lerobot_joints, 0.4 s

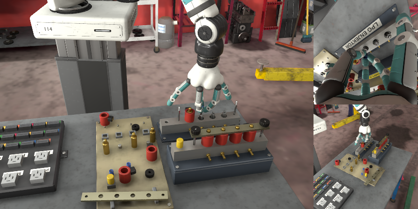R joints -60 42 102 0 36 46, 328 468 951, 0 1 -100, 97 23 0, 8, tips 0 -11 147, 98 -31 141, 7 9 147, -8 10 147, -97 -32 141. Torso joints 804. Camera 1068 368 1477, -81 -5 -58, -6 100 1
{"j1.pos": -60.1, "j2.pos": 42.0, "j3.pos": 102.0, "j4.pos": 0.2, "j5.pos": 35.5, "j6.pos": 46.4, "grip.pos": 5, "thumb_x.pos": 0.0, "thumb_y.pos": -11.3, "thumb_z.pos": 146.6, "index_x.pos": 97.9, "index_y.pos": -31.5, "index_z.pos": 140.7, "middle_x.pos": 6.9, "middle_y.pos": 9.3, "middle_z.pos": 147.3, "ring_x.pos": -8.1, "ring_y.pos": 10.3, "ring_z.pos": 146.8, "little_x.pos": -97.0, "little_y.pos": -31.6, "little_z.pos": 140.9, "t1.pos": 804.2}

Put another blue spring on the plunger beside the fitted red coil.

{"j1.pos": -60.2, "j2.pos": 43.3, "j3.pos": 101.6, "j4.pos": 0.2, "j5.pos": 34.6, "j6.pos": 46.5, "grip.pos": 0, "thumb_x.pos": 0.0, "thumb_y.pos": -10.4, "thumb_z.pos": 145.6, "index_x.pos": 98.4, "index_y.pos": -31.6, "index_z.pos": 140.2, "middle_x.pos": 5.9, "middle_y.pos": 8.3, "middle_z.pos": 146.3, "ring_x.pos": -7.1, "ring_y.pos": 9.3, "ring_z.pos": 145.8, "little_x.pos": -97.1, "little_y.pos": -31.6, "little_z.pos": 140.9, "t1.pos": 804.2}
